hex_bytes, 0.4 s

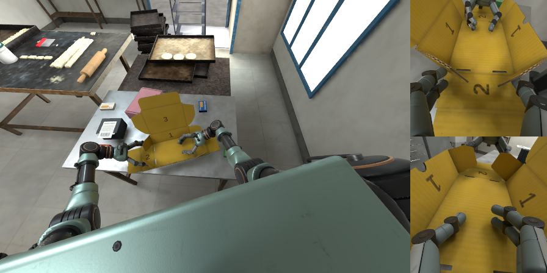R -131 716 352, -86 44 -26, -37 -19 91, 40, tips 0 -29 145, 12 28 146, -12 28 147. L -331 698 302, 77 59 23, 28 1 -96, 105, tips 0 64 147, 12 -58 147, -12 -59 147. Base. Camera 736, 0 86 51, 100 0 0

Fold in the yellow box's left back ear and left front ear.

800800800800800800AB880080980F80080080080080080084B8148467FD81C7FA3F38007D87FE80081A7FB8008227FD800800800
